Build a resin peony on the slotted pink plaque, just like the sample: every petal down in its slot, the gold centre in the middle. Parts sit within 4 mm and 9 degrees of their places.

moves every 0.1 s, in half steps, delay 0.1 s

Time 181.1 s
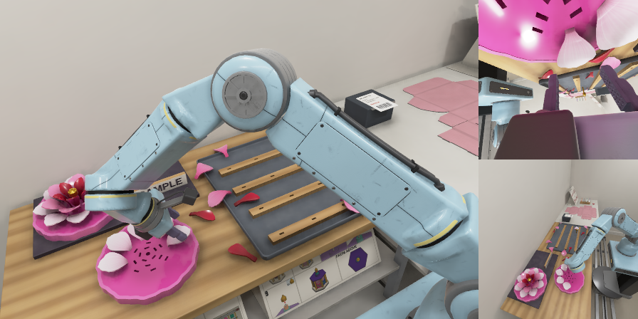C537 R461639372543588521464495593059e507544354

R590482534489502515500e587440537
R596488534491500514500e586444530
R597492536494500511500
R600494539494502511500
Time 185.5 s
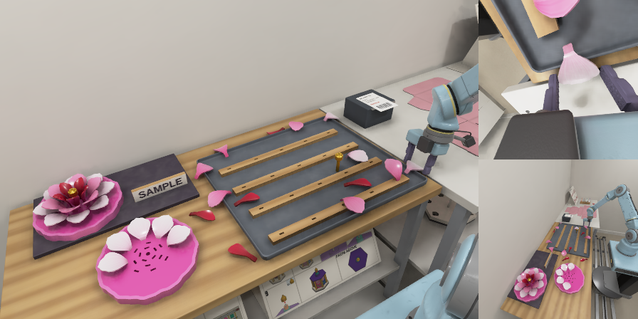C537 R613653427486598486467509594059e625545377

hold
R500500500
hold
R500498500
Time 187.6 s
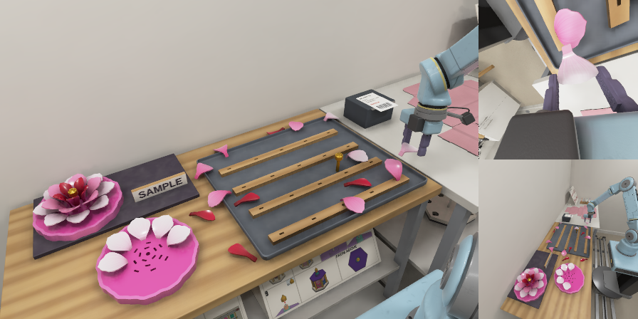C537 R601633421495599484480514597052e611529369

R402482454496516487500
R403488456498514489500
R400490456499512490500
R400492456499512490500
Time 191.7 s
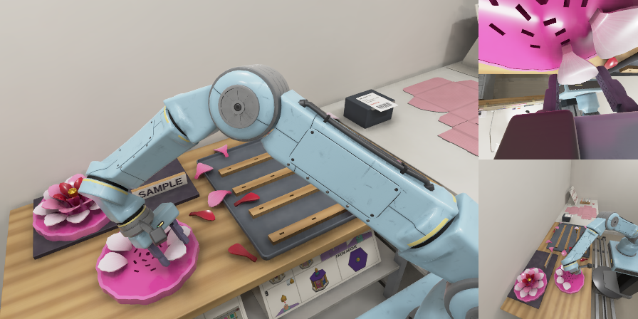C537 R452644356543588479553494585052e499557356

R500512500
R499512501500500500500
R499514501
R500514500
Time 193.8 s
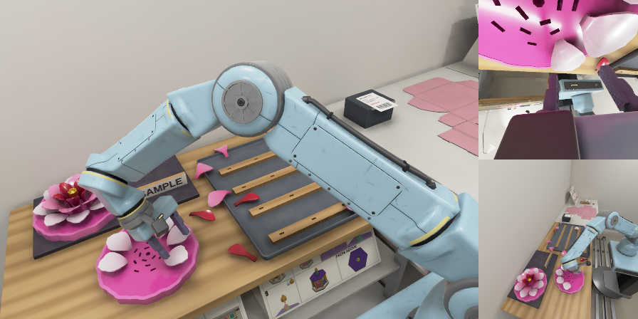C537 R453640360542589481548496588058e501554358

R559484574499470511500
R567488582499472511500
R570490585500476508500
R571492584501478507500
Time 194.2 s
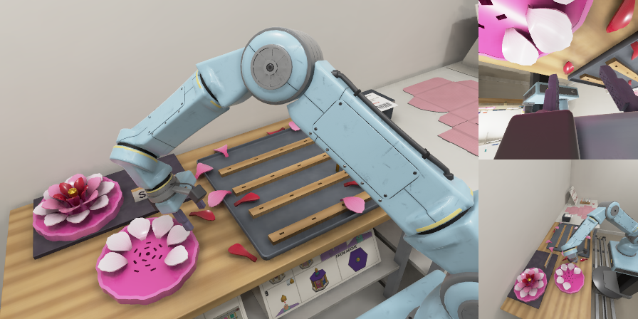C537 R465636375537592489527500596058e513546364

R570494583501478507500
R571494584500480506500
R571496584501482504500
R573496583501482504500
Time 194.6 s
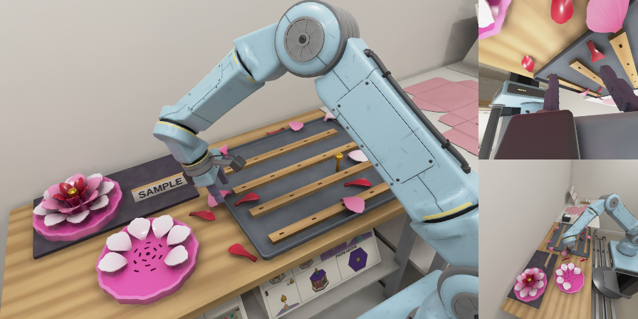C537 R483635396533594496510501600058e528539372

R571496581501482504500
R571498584503484503500e554494529
R570498583503484503500
R571498581501484504500
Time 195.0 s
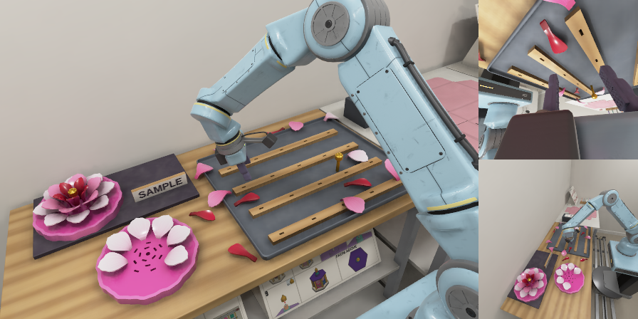C537 R499634414531595501497500600058e540538378

R573498583500484503500
R573498583501484501500
R571500581503484503500
R573500583503484503500
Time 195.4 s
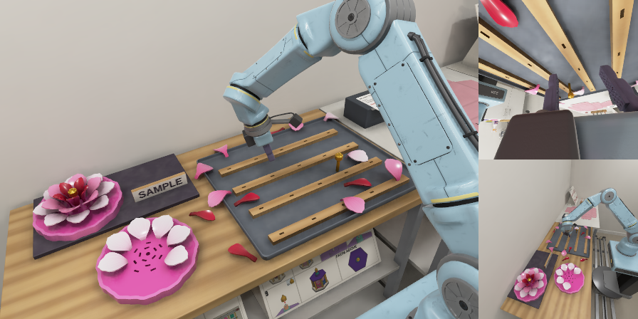C537 R513634429529596504486500599058e547538382

R573502583503484503500
R571502581503482503500
R573500583503482503500
R573500583501484501500e550526531
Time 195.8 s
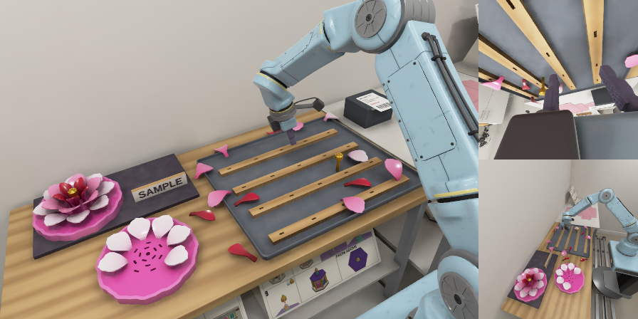C537 R529634447525596509473498596058e557541388

R573502583503482500500e548530532
R573504583504482502500
R571504581504480502500
R571504581504480502500
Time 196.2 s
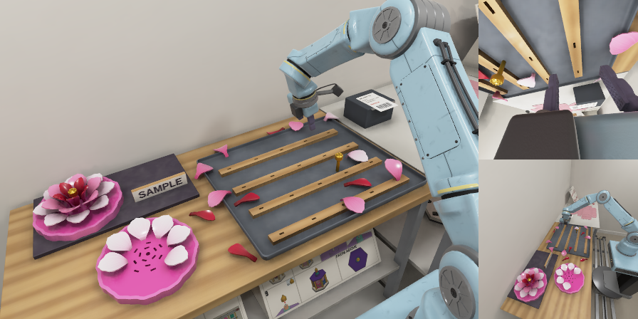C537 R547634468522596515459496591058e570550396

R570506583504478502500
R570508583504476502500
R568510581506472500500
R566512578507470499500
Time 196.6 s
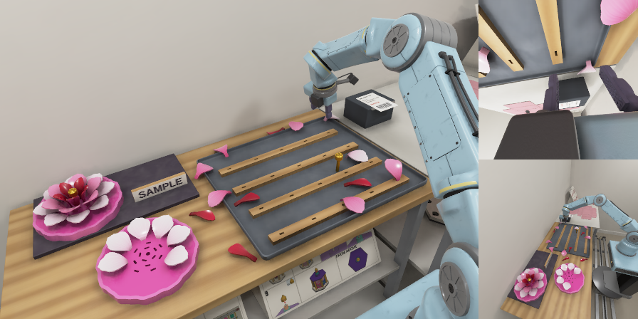C537 R562636486518596521443493582058e578561403

R555514566507472499500
R543516553507474499500
R531518540504482499500
R523522531503490500500
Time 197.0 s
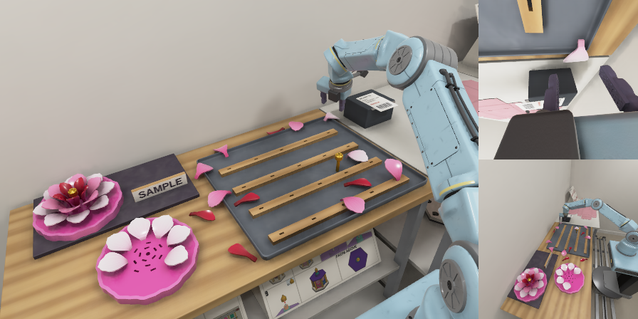C537 R573638498515595528429490570058e582570407

R512518519
R505510509501498499500
R501504504
R500504500500500500500
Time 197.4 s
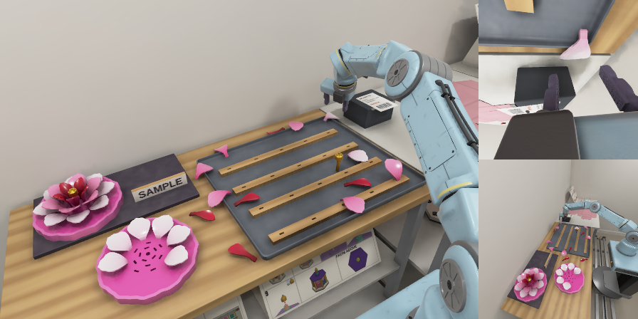C537 R576642502513595530426490566058e582577409

hold
R500500500
hold
hold
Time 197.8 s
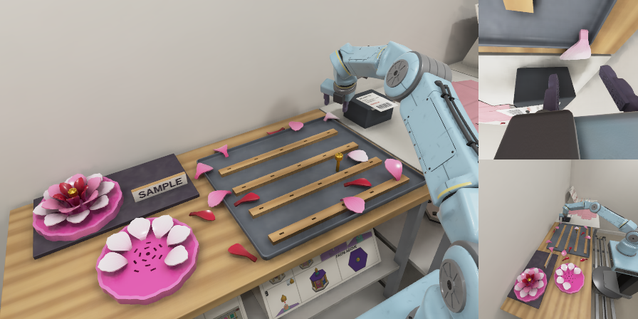C537 R576642503513595530425490566058e583577409

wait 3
R499508501500502500500
R498518504500504500500
R497524506501506501500
R497522506501506501500
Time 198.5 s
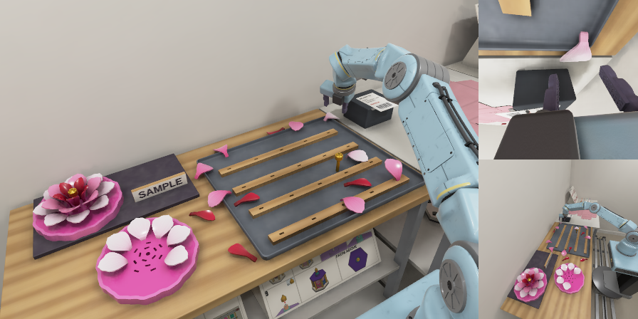C537 R576644503514595529427490567058e582579409

R498526507
R502530509
R504524507
R503516506
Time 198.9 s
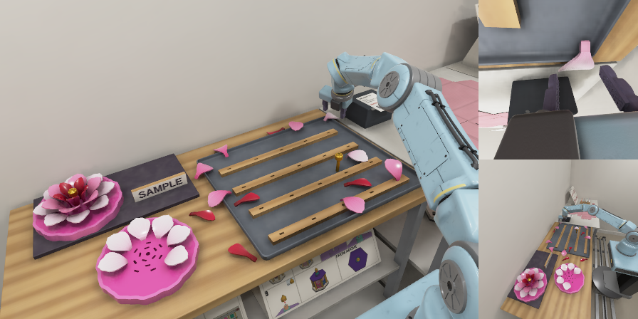C537 R576651505514595529428489569058e580586411

R500508506
R500504503
hold
R500500500500500500485
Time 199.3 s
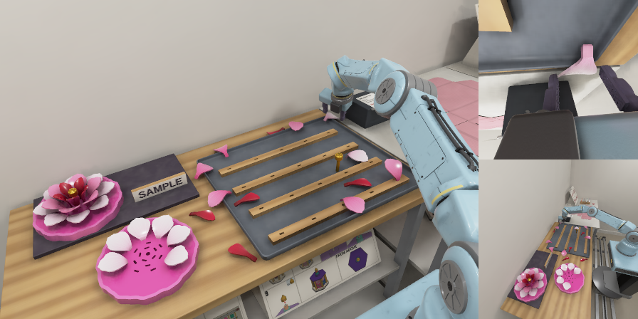C537 R576652505514595529428489569058e580588411

hold
hold
hold
R500498500
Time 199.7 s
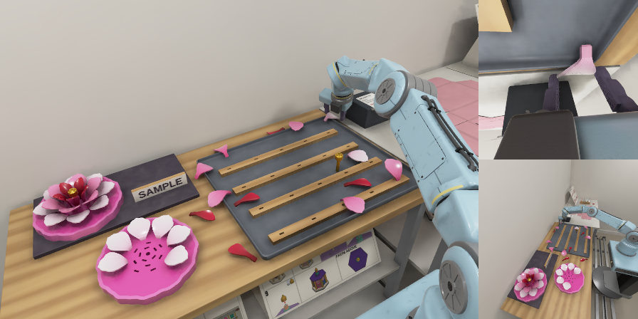C537 R576652506514595529428489569051e580588411

R500488500
R500474500
R500454500
R500446500
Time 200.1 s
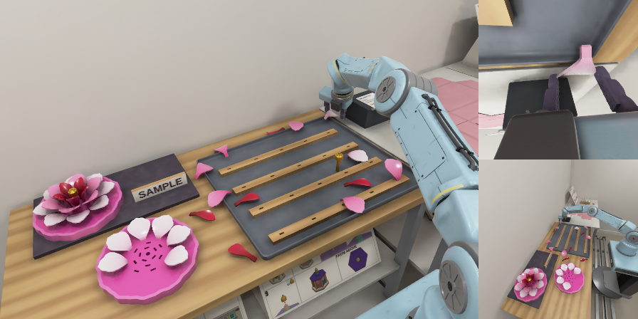C537 R576650506514595530428489569051e580586411

R500460500
hold
hold
hold
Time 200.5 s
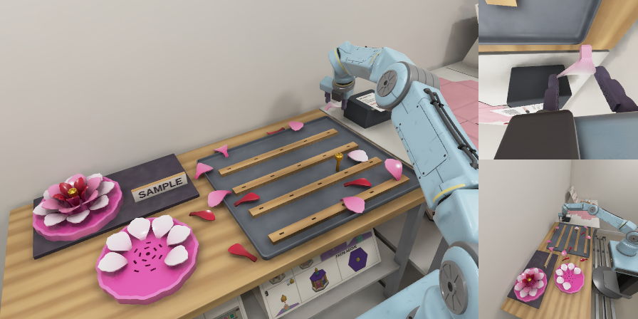C537 R576642506514595530428489569051e579583410

hold
R495488494499504501500
R489478488497508503500
R484478482494516505500
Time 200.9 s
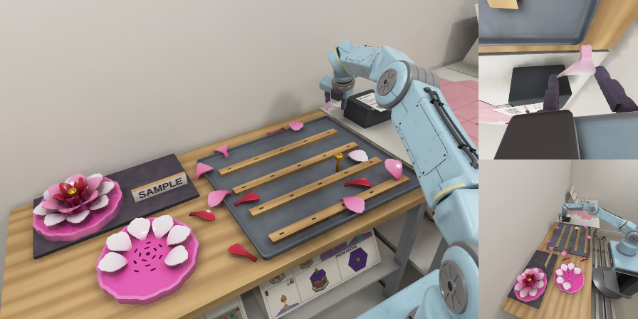C537 R575639504514595528431489571051e579580410

R480486478490522507500
R473488470488528508500
R466488463487530509500
R460490456485532508500
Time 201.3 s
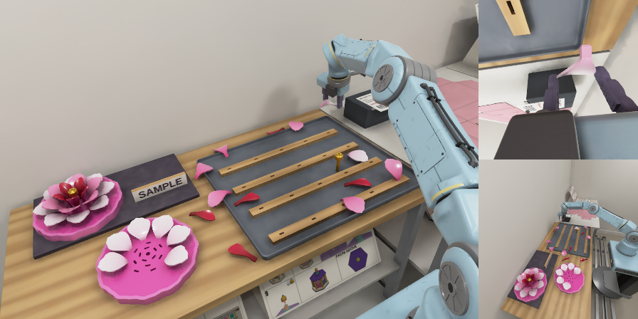C537 R570637499513597519444491582051e576579409

R451492450484532506500e488474492
R445492442484532506500
R441492435486534505500
R433492429484534504500
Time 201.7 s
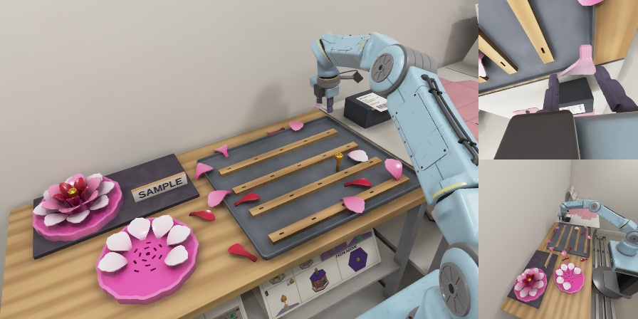C537 R559635488511599506466498594051e574572407

R428494424484532501500
R426496422484530501500
R424496420486530502500
R423496421487528501500
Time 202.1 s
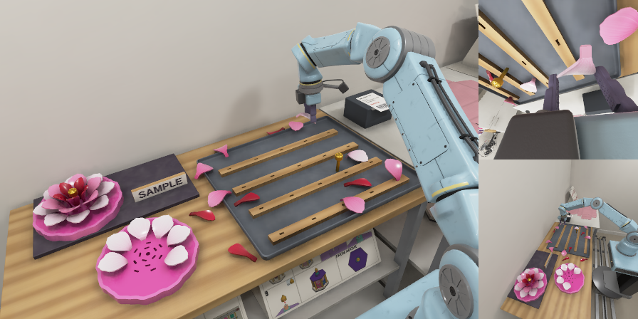C537 R543634471510599492490509599051e568562403

R423496421487528498500
R423496421486526497500
R424498420487524498500e474480483
R424498420487524498500
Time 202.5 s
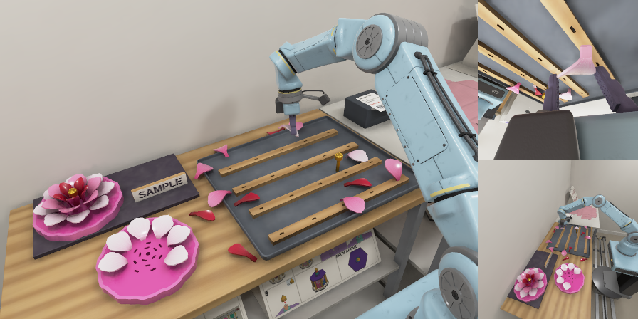C537 R526633454508598481511518598051e561555398

R424498423487524498500
R423498424487524495500
R423500421487522495500
R426500422487522495500
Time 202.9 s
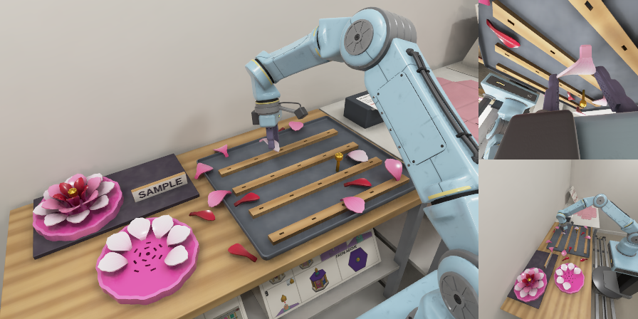C537 R510633437506596471529526592051e554551394

R424500420489522494500
R424500423489522494500
R423500421488522492500
R423500421488522492500
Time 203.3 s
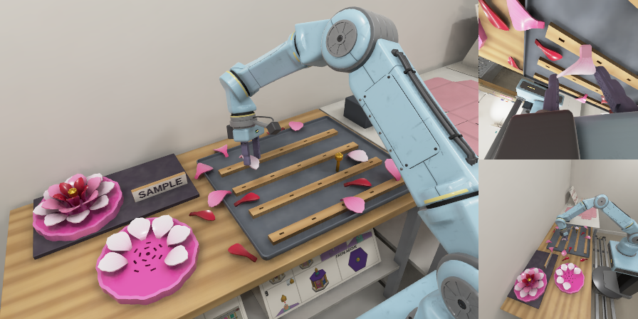C537 R493633420505592462545532583051e545549390

R424502423488520492500
R424502423488522492500
R424502423486522491500e460512485
R424502420486522491500
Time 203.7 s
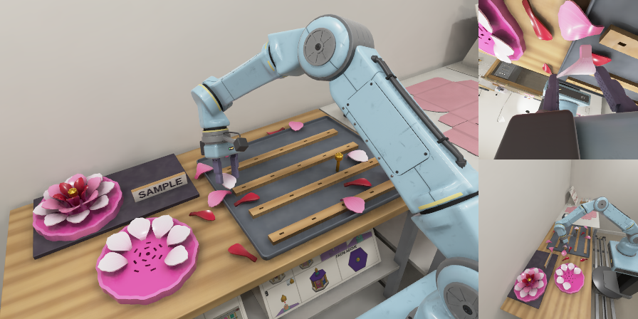C537 R476633402504588453561535571051e535550386

R426502422486522491500
R424502420486524488500
R424502423485524487500
R424504423484524485500
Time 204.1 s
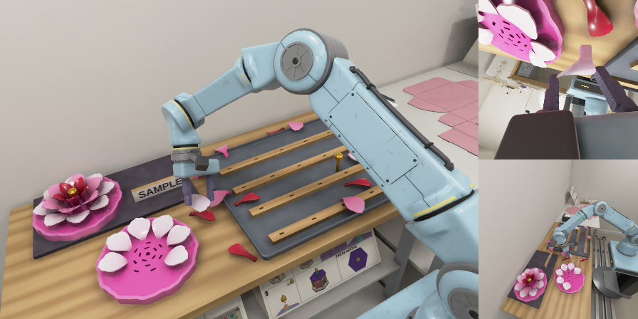C537 R460634385502583444575536556051e524554382

R423506421482524484500
R428506424482524484500
R433506429481526482500
R438506435481526479500
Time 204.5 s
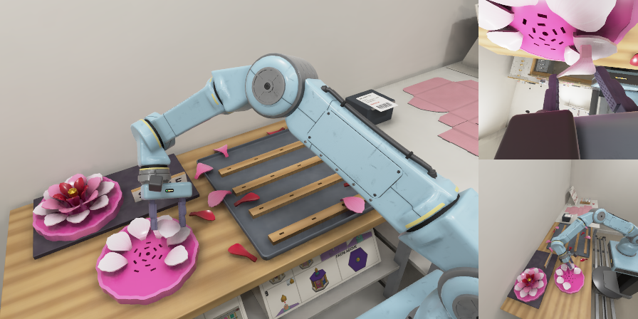C537 R443635369501574433588532536051e512561377

R445508442481524479500
R453508451482522481500
R459508458482522481500
R466508466484518479500
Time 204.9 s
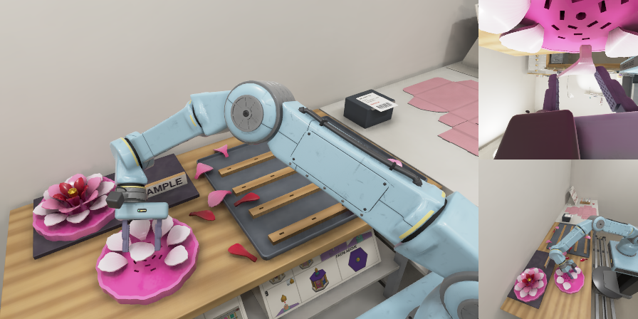C537 R432637357499564424597520516051e503569372

R474510472487516482500
R478516476489512488500
R482520481493506493500
R486518488496502496500
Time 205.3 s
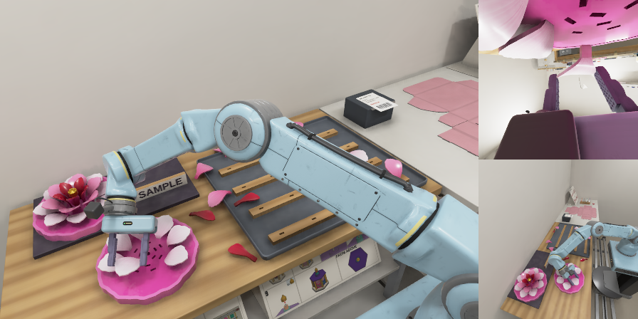C537 R426639351498557418599510504051e498576369

R496512496499502499500
R500506500
hold
hold
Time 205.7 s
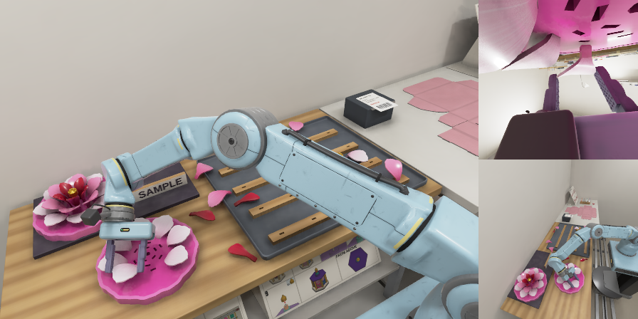C537 R425642350498556417600508503051e496579369

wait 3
R499500499
R499500499499500501500
R499504499
R500508500
R500512500
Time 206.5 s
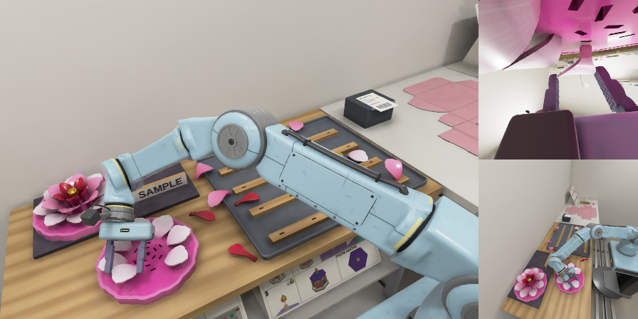C537 R425642349497556417600509503051e496580369

R500512500
R500514500
R500514500
R500510500
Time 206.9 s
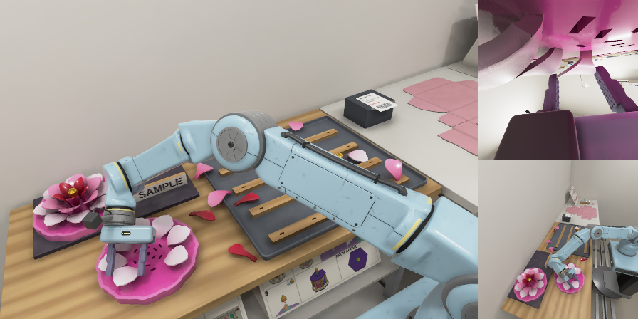C537 R425644349497556417600509503051e496581369

hold
hold
hold
R501500501500500500515
R501500501500500500506
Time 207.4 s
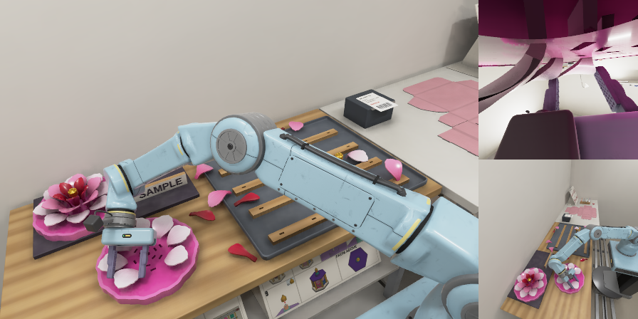C537 R425646349497556417600509503051e496582369

hold
R500500500
R499498501
R497494503
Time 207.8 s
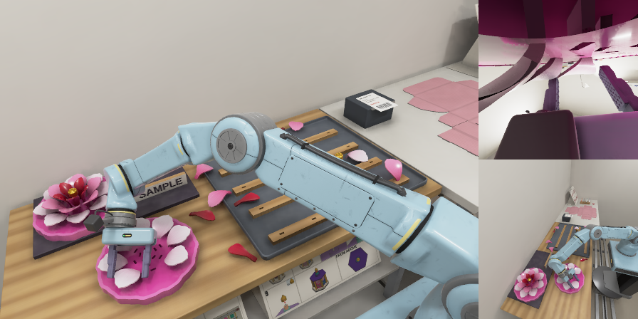C537 R425646349497556417600509503057e496582369

R497488506
R498480510
R508470520504498504500
R523464531510494508500
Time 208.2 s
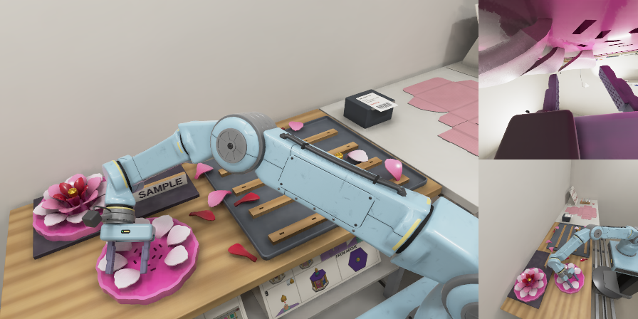C537 R424643351497556417600509503057e496581369

R542462540517492509503
R560468548522488512500
R575474553523486514500e561420523
R585478558523488514500
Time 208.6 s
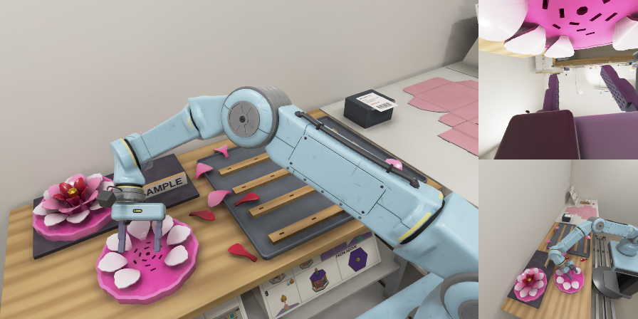C537 R433636359498565424598516510060e503568372

R592480560521488511500
R592484557518488508500
R592488557517490506500
R595488557514490506500
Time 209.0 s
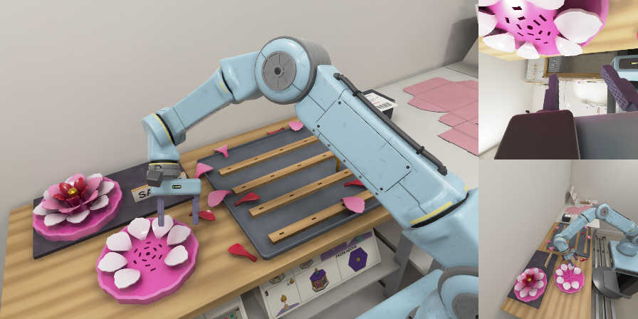C537 R453631371498576435595522522060e518552376

R595490557514490506500
R595492557514490506500
R595494554513490505500
R597494555514490503500
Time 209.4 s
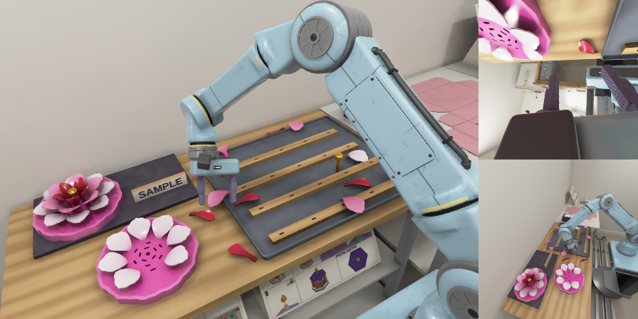C537 R476629385498583444591524532060e536540378

R595496557514490503500
R597496555513492505500
R597498555513492505500
R595500554514490503500
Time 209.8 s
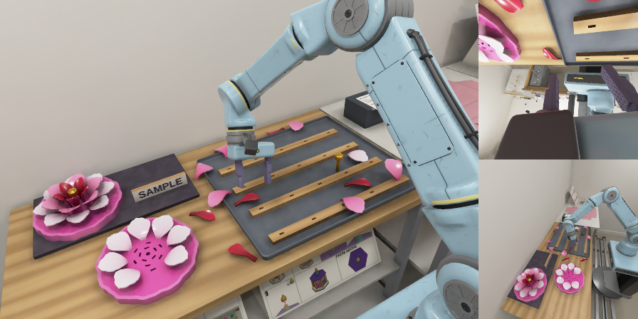C537 R497628397498588453588524541060e548534378

R594500555513490502500e556486505
R597500555511490503500
R597502555513490505500
R594504553514490503500
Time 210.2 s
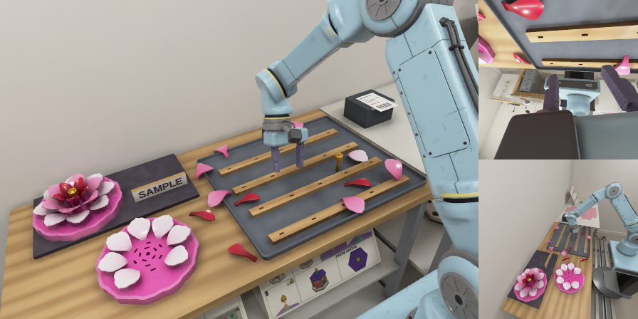C537 R516628408499592460584522549060e558531379

R595506554515490502500
R597506555515488502500
R597508555515488502500
R597512555515488502500
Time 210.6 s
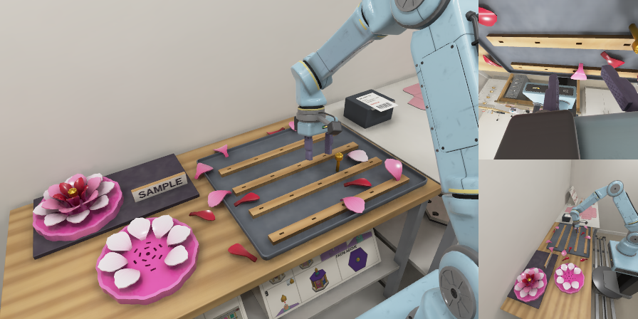C537 R537629419499595470579519558060e568530379

R597516555518486502500
R594520555521484502500
R583522549521482502500
R570526541523482501500
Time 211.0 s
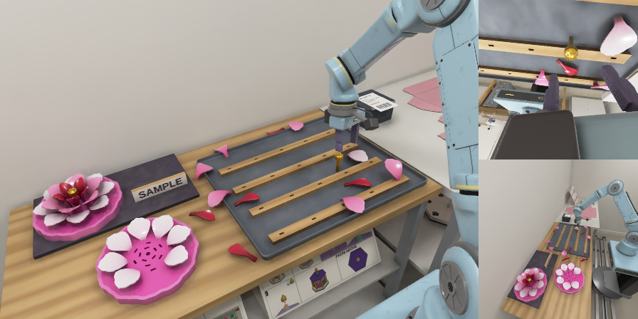C537 R558633431500599483572512568060e578531381

R554528532520484501500
R534530520511490501500
R519526512506496500500
R508518506
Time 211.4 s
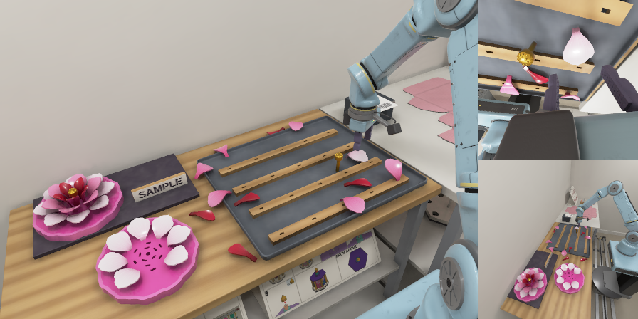C537 R571640439500600496563503577060e586534383

R504510502
hold
hold
hold
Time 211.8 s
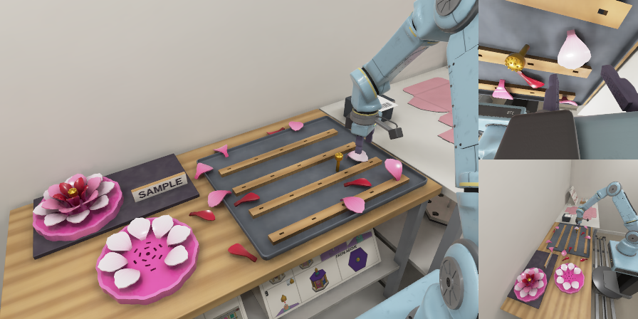C537 R572641439500600497564503577060e586534384

hold
R499516499500500497500
R499530499
R499534499
R500530497
